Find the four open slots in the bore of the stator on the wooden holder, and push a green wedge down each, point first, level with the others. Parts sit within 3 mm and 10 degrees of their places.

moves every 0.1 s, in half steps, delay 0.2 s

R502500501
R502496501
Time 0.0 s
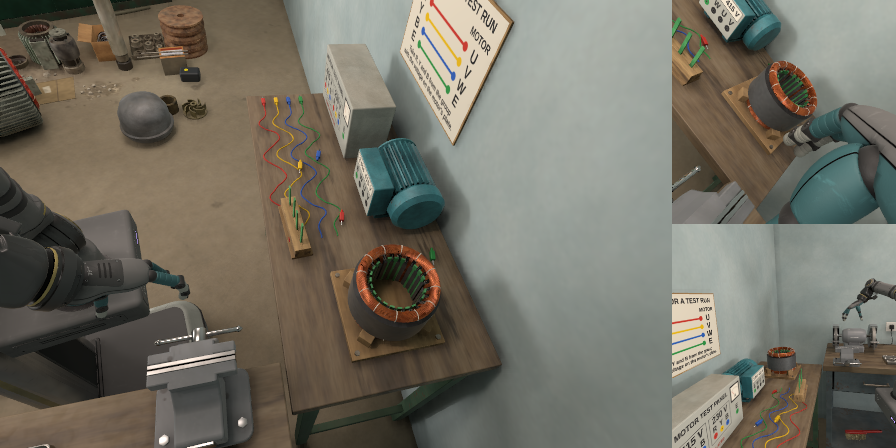C553 R449622303500600500592500539081t513490603i518589604m503590605e378602346

R502484501e500486500
R503468499e500468500
R503452499e500452500
R503442499e503448499
R502440501e503448499
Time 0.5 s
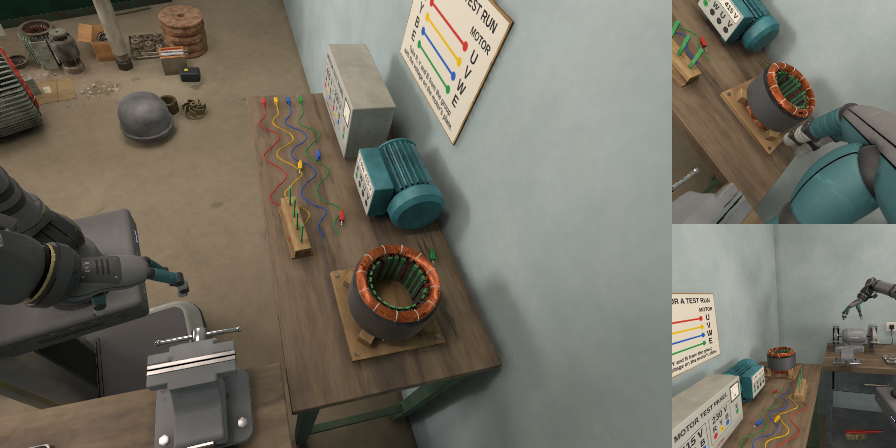C553 R449620303500600500592500539081t513490603i518589604m503590605e378600346

R502440501e503450499
R502446501e500450500
R502450501e500450500
R502452501e499450502
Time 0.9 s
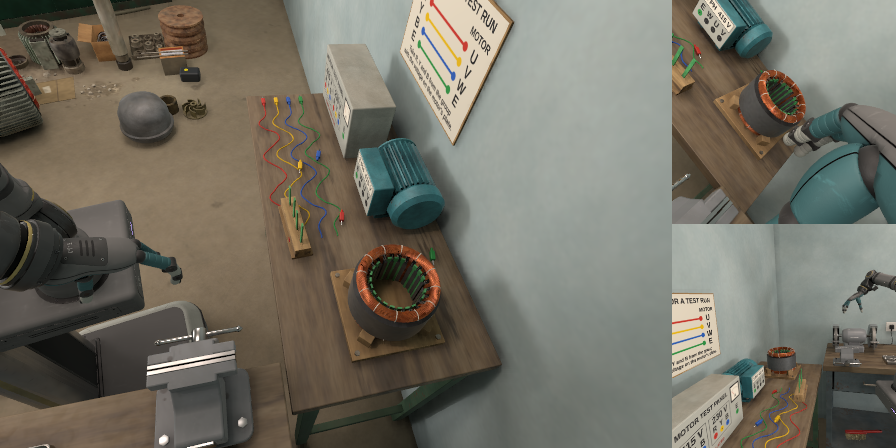C553 R449608303500600500592500539081t513490603i518589604m503590605e379589345

R502452501e499450502
R502450501e500450500
R502450501e500450500
R502454501e498450499
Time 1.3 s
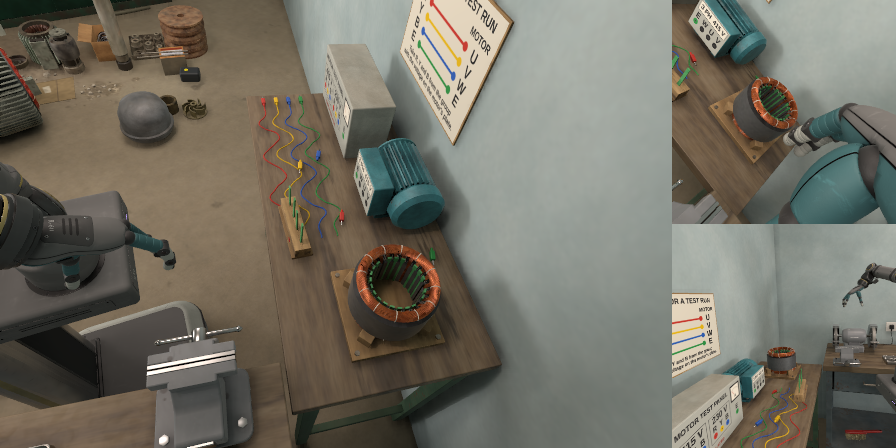C553 R449600303500600500592500539081t513490603i518589604m503590605e379582346

R501464498e495450502
hold
R502492501
hold
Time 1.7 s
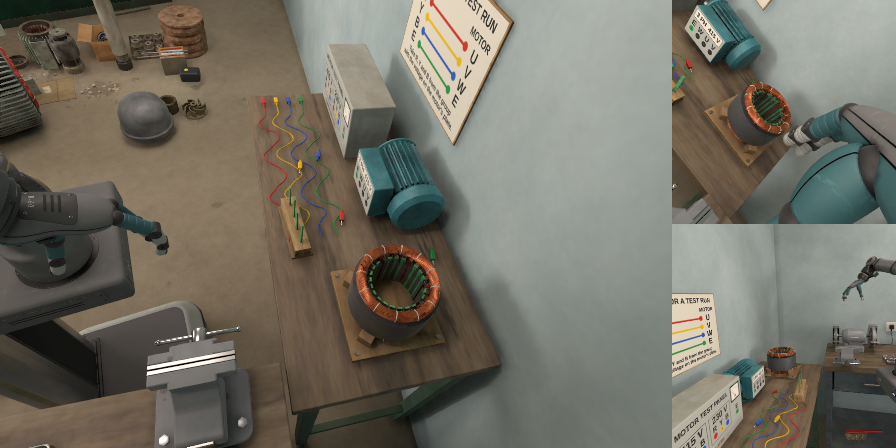C553 R449592303500600500592500539081t513490603i518589604m503590605e378573346

hold
hold
hold
B503501499
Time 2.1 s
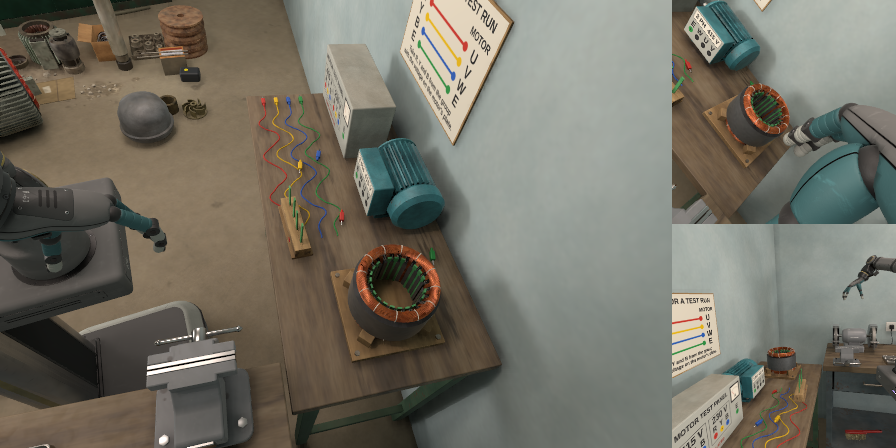C553 R449591303500600500592500539081t513490603i518589604m503590605e378571346

B511503495
B524506489
B538509483
B550512478
B557514474
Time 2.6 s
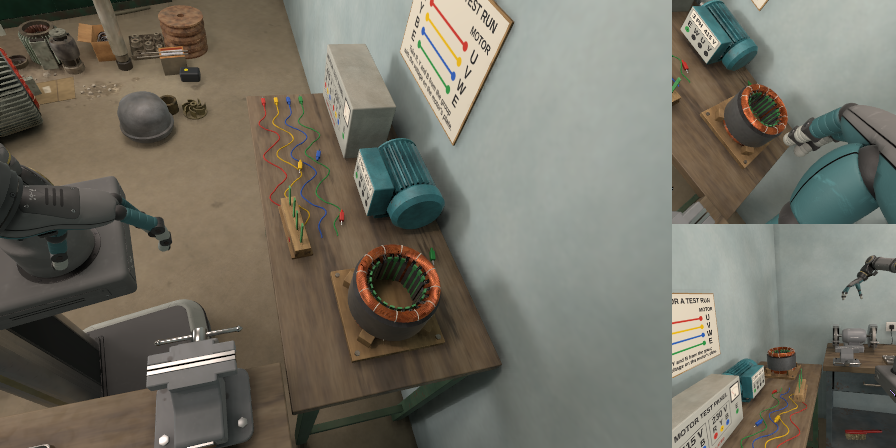C553 R451591304500600500593500537081t513490603i518589604m503590605e382571348

B561515472
B562515472
B560515474
B553513477
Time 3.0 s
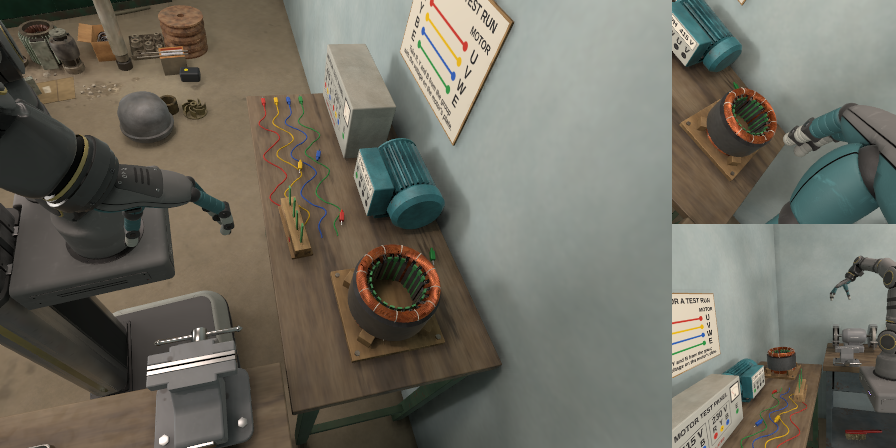C553 R467591312500600500595500531081t513490603i518589604m503590605e401571360

B543511481
B530508486
B516504492
hold
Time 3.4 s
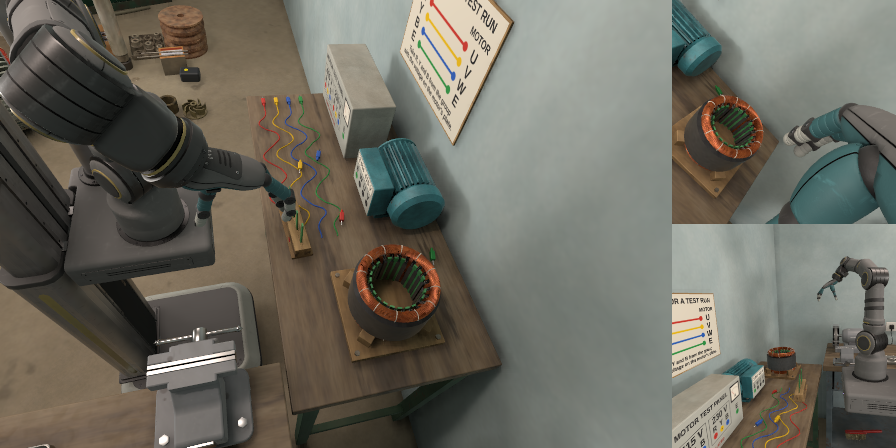C553 R484591319500600500597500524081t513490603i518589604m503590605e420571371

hold
hold
hold
hold
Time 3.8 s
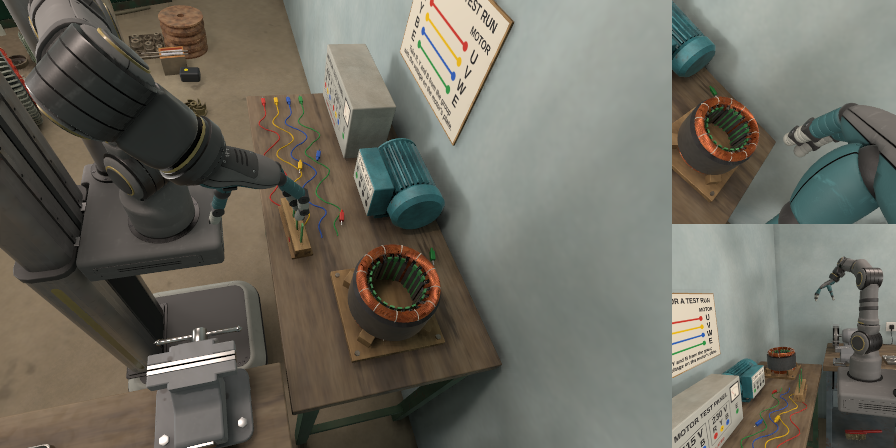C553 R486591319500600500597500523081t513490603i518589604m503590605e424571373

hold
hold
Rm500499500
Ri498500500m500484499
Ri496500500m500463488
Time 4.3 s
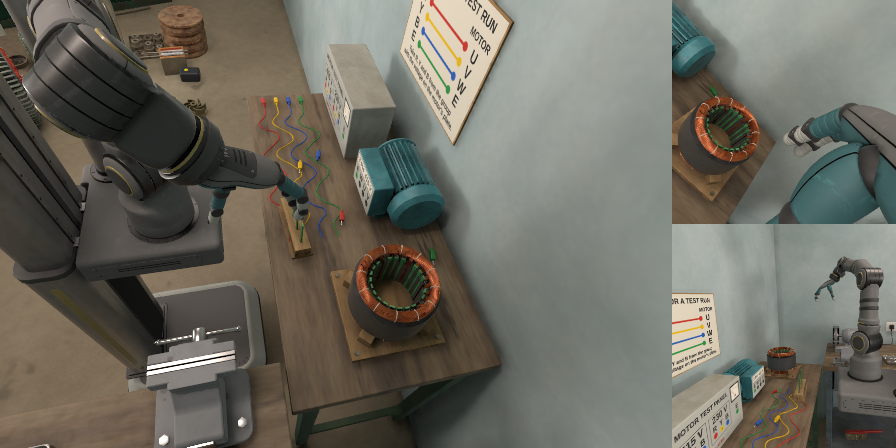C553 R486591319500600500597500523081t513490603i518589604m503589605e424571373

Ri496500500m501453468
Ri497500500m502464463
Rm501483472
hold
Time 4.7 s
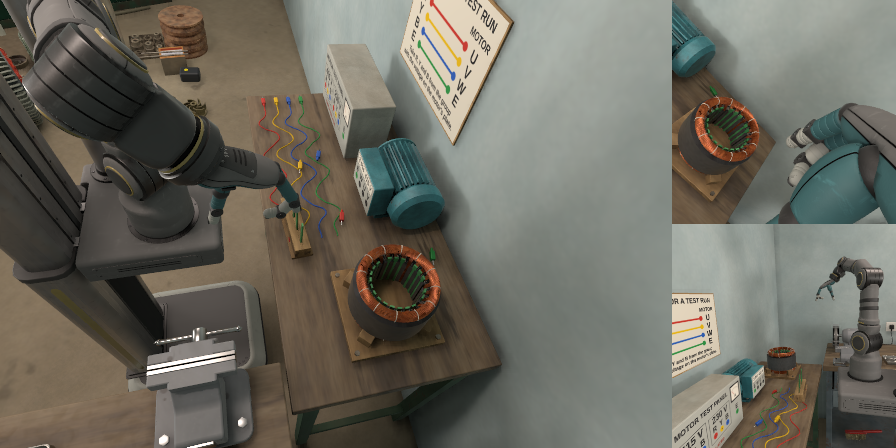C553 R486591319500600500597500523063t513490603i514589604m504541578e424571373

Rm500498494
Rm500500496
R509502495t500506501i500495501
R519508487t500511501i500489501
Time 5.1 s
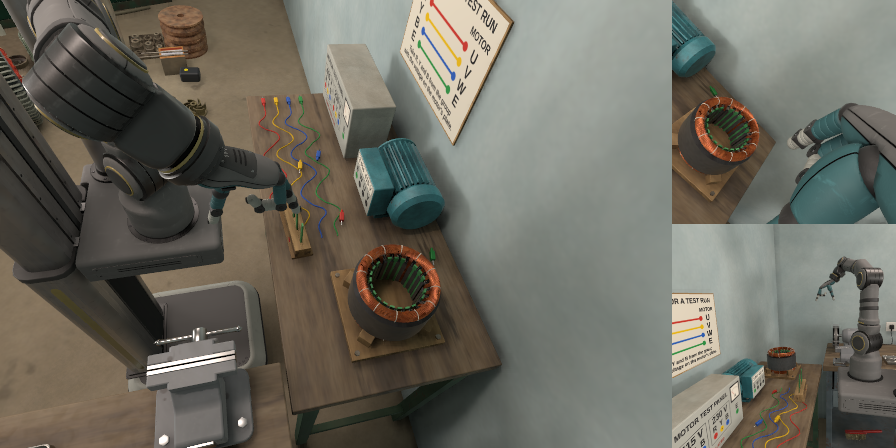C553 R486591319500600500597500523061t513489603i513589604m505536565e424571373

R532520484t500512501i500488501
R542532491t500513500i500487500
R527538522500498500500t500512500i500487500
R500532562t500512500i500488500
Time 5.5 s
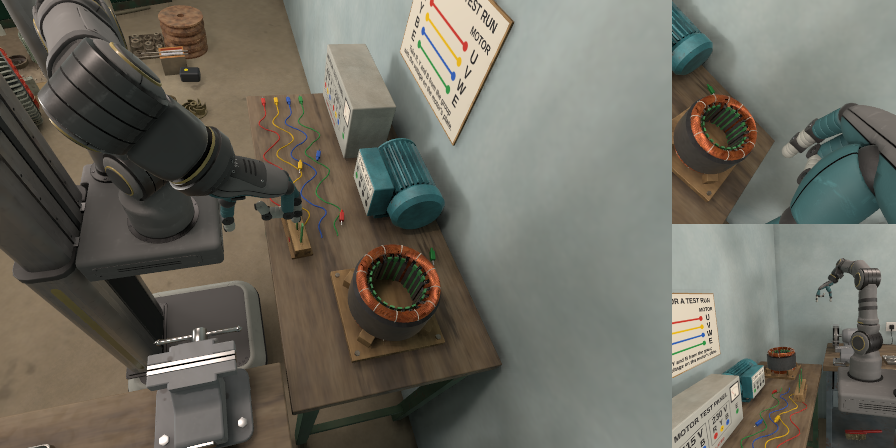C553 R490593317500600500597500523044t513501605i513577605m505537563e426572371

R470524589t500502500i500499500
R455520602t500509499i500493499m501500499
R459532584t500501500i500497500m501500500
R470548559t500503500i500495500
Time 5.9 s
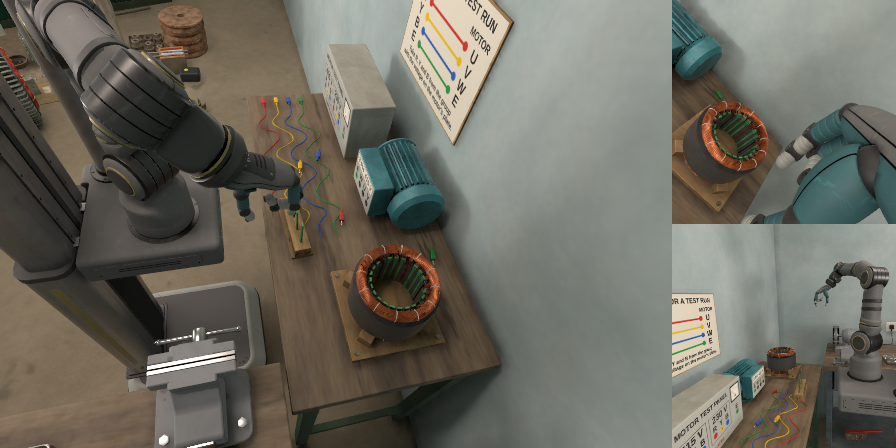C553 R488599330500600500597500524028t513512604i513566605m505537562e414572379

R486556531t500501500i499500500
R494548513t501511498i501490498m500500499
R501532503t500502500i500499500m499500500
R503516499500498500500t500505500i500496500
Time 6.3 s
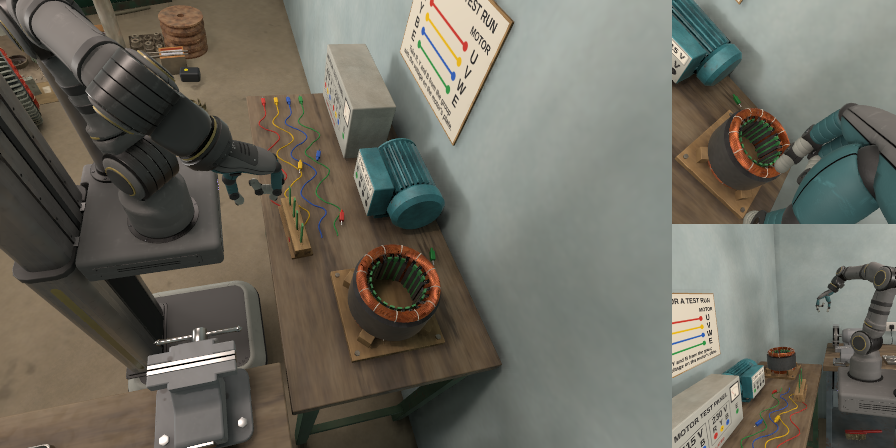C553 R483607338500600500597500523022t513515604i513562605m506537562e406574384

Rt499498501i499504501
hold
hold
hold
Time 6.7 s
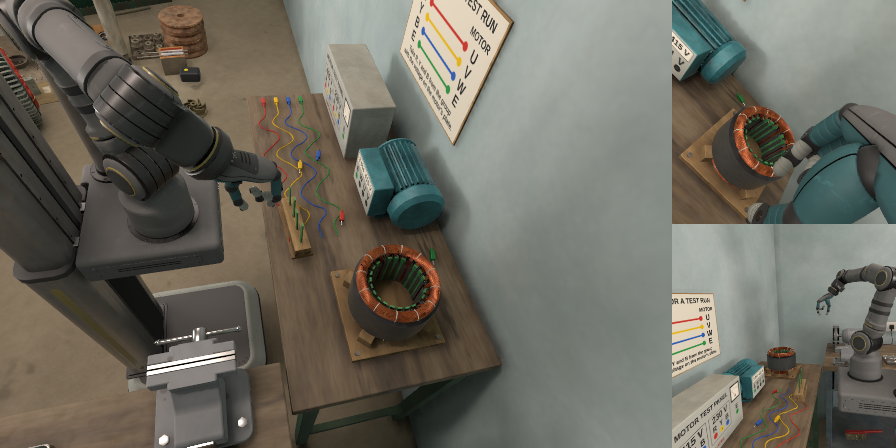C553 R483610338500600500597500524017t513519604i513560605m505537562e405574384

hold
hold
R504498500
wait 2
R503500499
hold
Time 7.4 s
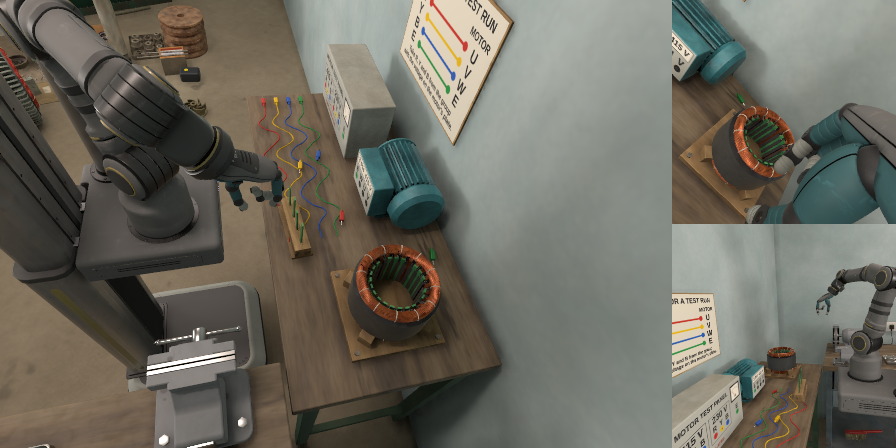C553 R484610338500600500597500524018t513518605i513561605m505537562e405574384

hold
R513504501500496500500
R527512504500490500500
R549526508498480499500
R569538512496472498500
R581548520496464498500
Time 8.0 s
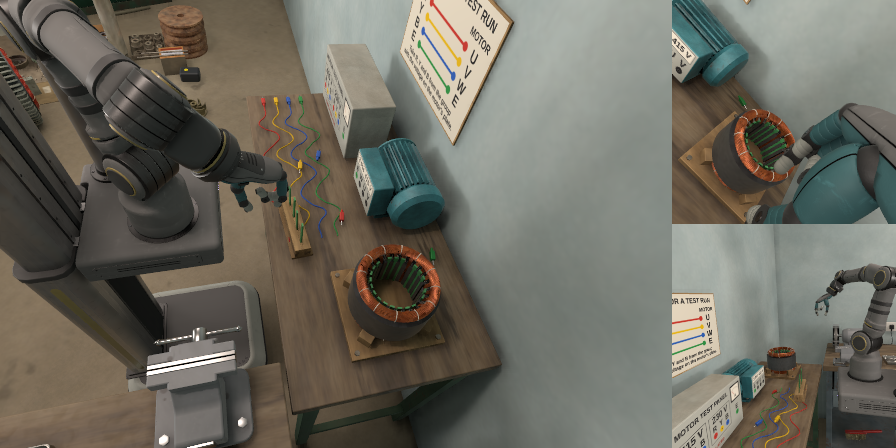C553 R486611338500600500596500528018t513518605i513561605m505537562e406574383

R584552528496458498500
R579556534495456496500
R571556542495454496500
R559556549495454496500
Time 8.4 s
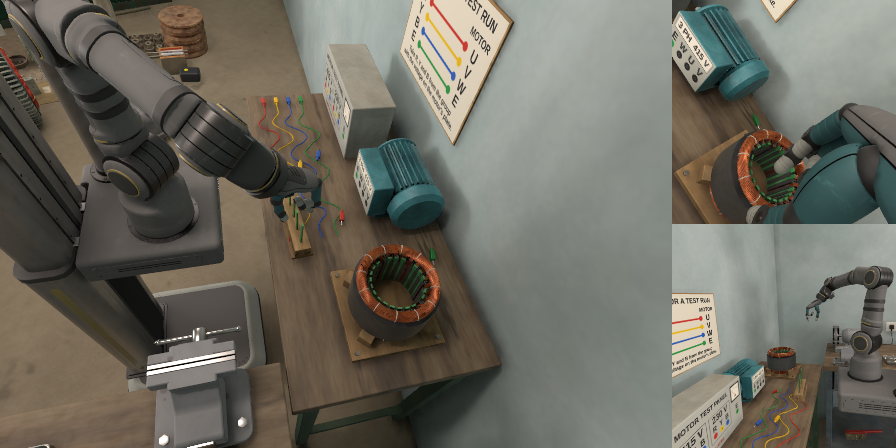C553 R500619342501600498587500549018t513518605i513561605m505537562e416572378

R549556556497454497500
R537556563498456495500
R524558571498456495500
R509556579498456495500
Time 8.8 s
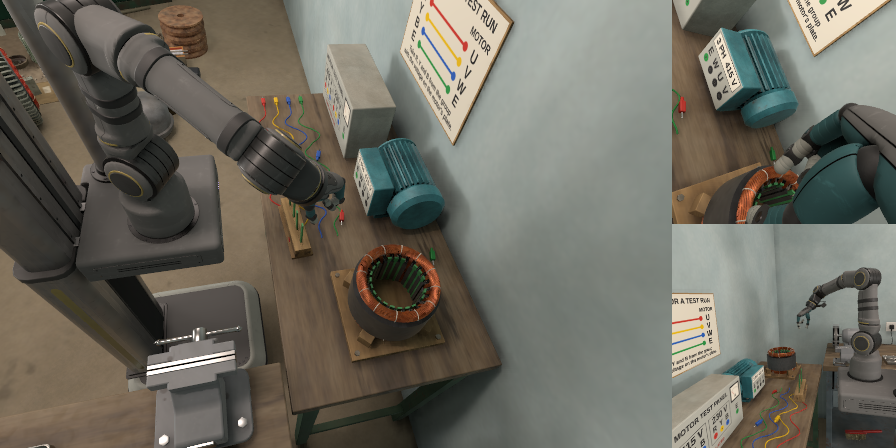C553 R510630351504600496570500571018t513518605i513561605m505537562e426571374

R495556586498454495500
R480556595498456495500
R467554604500456496500
R455552607500458496500
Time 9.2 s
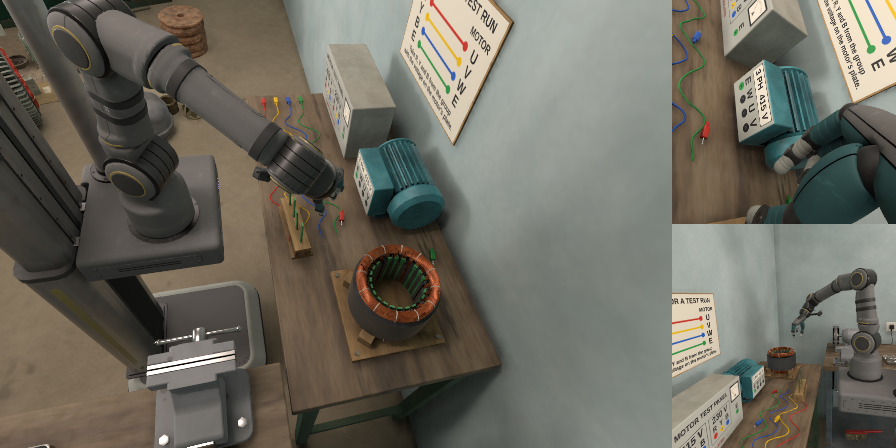C553 R511640365509600496548499588018t513518605i513561605m505537562e430572374

R446548607500460496500
R442552601500460496500
R443560595502458496500
R454572576502456496500
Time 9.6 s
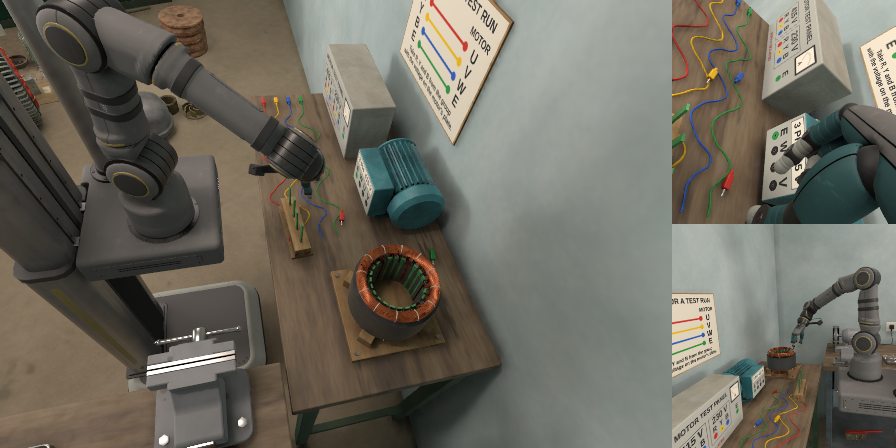C553 R503649384513599498524498597018t513518605i513561605m505537562e426571376

R469582552502456496500
R482586529502458496500
R492586512502460496500
R497572503502468496500
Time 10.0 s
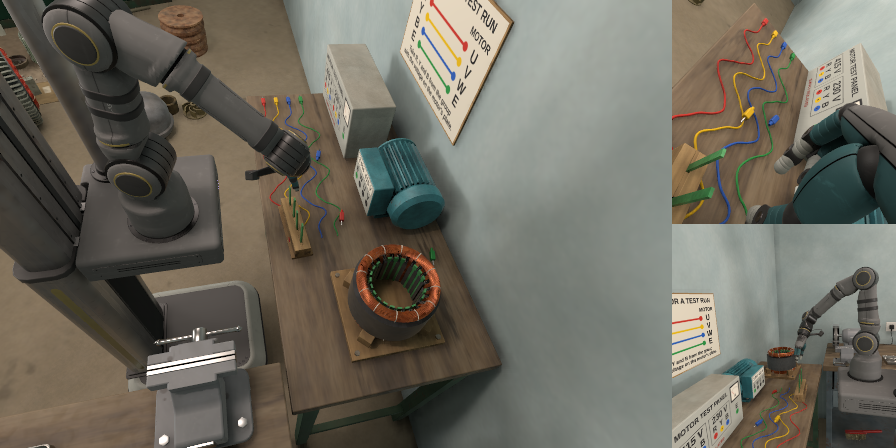C553 R495662397515599503497498600018t513518605i513561605m505537562e427571377

R500554500501476498500
R501532498501486498500
R501516498
hold
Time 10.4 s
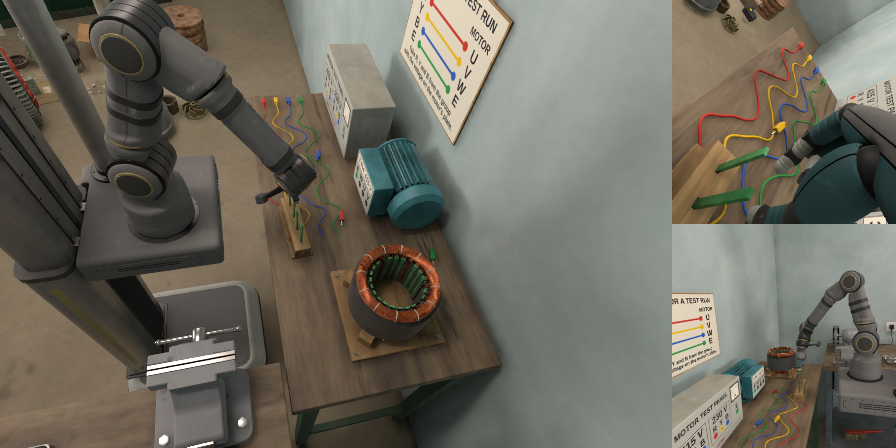C553 R495675398516599506478497598018t513518605i513561605m505537562e440573376

hold
hold
R502510501t500504500i500497500
R502520501t500506500i500495500
R503524499
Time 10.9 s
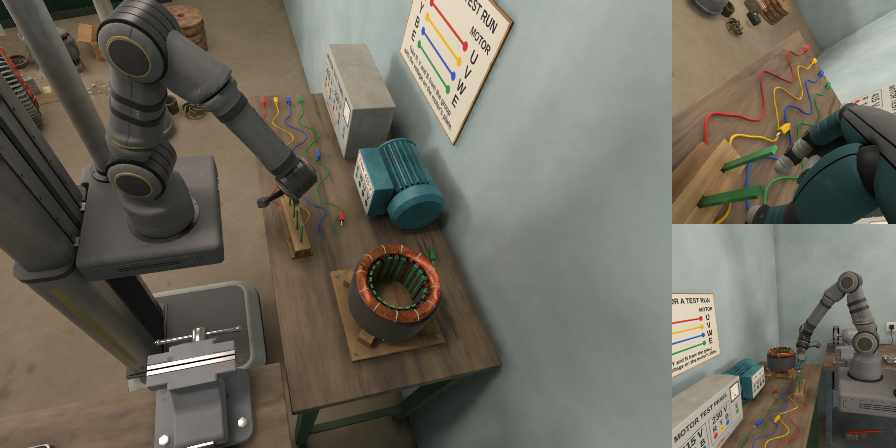C553 R495676398516598507477497597018t513518605i513561605m505537562e442574376

R503520499t500505500i500495500
R503510499498500499500t500504500i500495500
R500504500t500504500i500495500
Rt500504500i500495500
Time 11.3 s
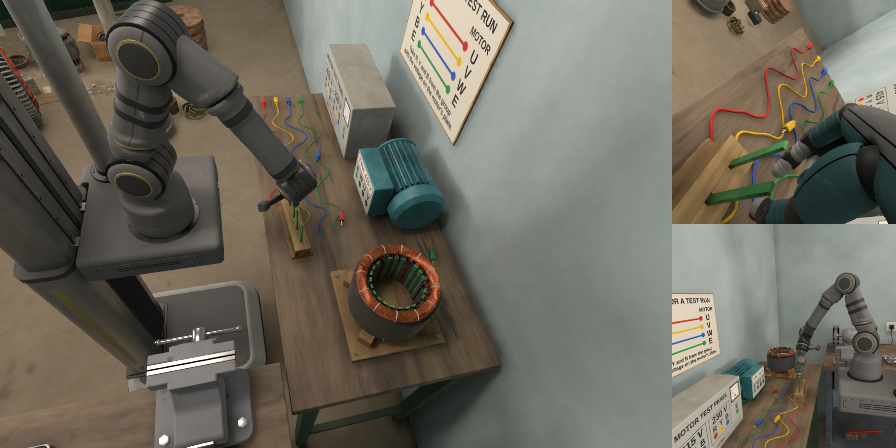C553 R495679398516598507477497597010t513524605i513556605m505537562e445575376

R500500500t500505500i500495500
Rt500505500i501495500
Rt500505500i501495500
Rt500501499i500498499
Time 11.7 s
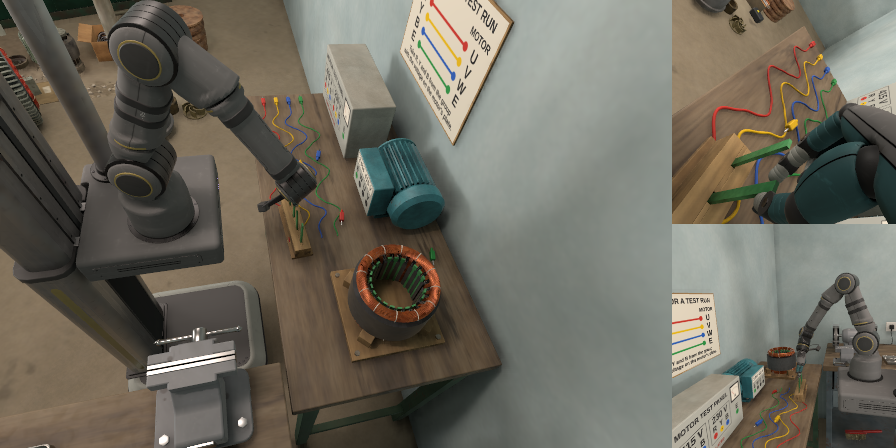C553 R495680398517598506477498597003t513529605i513551606m505537562e445575376

Rt500503498i500496498m500500499
Rm501500498
Rt501506499i501495499m501500497
hold
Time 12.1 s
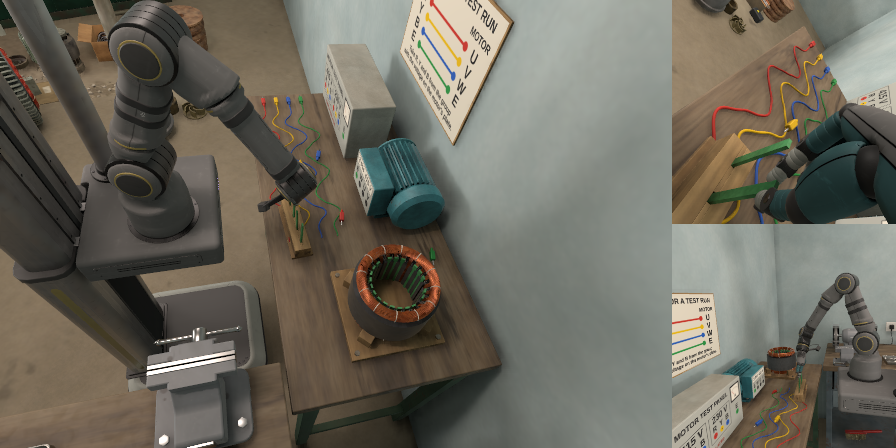C553 R495680398517598506477498597000t513530605i513548605m505537562e445575376

R501498498
R501486498
R500472500
R502454501
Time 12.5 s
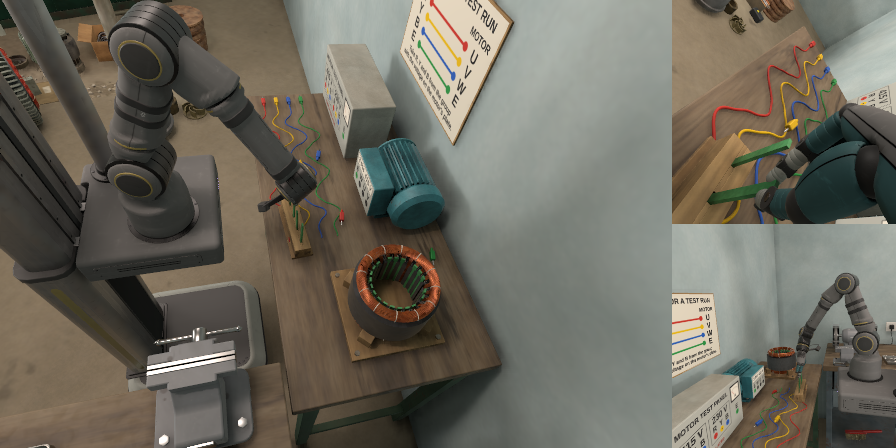C553 R495680398517598506477498597000t513531605i514548606m506537559e445575376

R500444500
R501448498
R501460498
R503478499
